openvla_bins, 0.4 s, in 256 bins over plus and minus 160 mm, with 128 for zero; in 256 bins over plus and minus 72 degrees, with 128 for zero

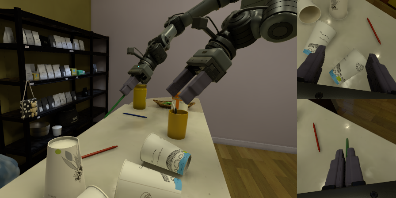R -90 -31 716, -60 74 -30, -55 -11 83, 6. L 72 -14 440, -69 72 -1, -23 -22 95, 70. Base. Camera 280, 6 -98 -21

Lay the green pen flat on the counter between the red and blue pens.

121 144 130 133 128 135 0 128 128 128 128 128 128 191 128 128 128
